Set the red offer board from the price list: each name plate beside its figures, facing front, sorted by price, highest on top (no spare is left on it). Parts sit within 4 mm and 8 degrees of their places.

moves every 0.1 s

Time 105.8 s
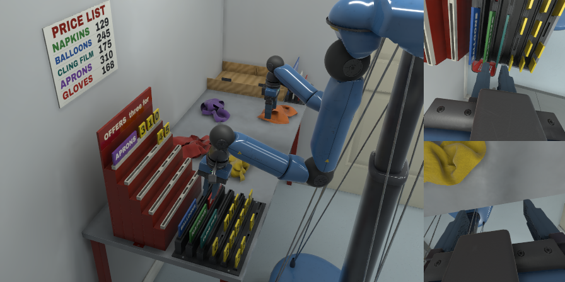C533 R566727653500600500535500594094e621692600 L497720502485599505593516466018e581692497

L522540470496500491500
L521542471497500492500
L519543473498500494500
L517543477498500497500
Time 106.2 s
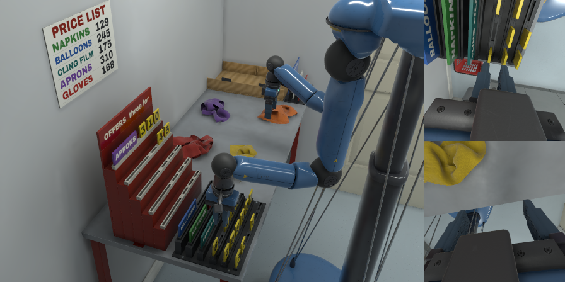C533 R566727653500600500535500594094e621692600 L508741487499600501594501466018e587692497

L513540482
L509532488
L504521494
L501511498
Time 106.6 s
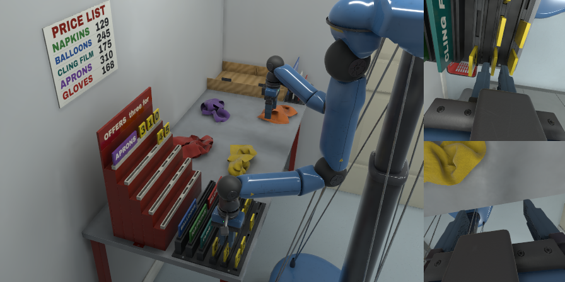C533 R566727653500600500535500594094e621692600 L512756482500600500594500466018e590692498

hold
hold
hold
hold
L500510500
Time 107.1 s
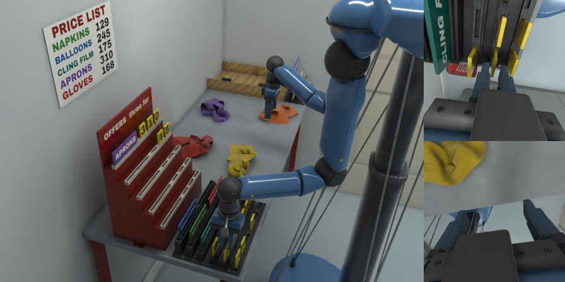C533 R566727653500600500535500594094e621692600 L512757482500600500594500466018e590692498

L499520500
L499516499
L500507499
L500502500
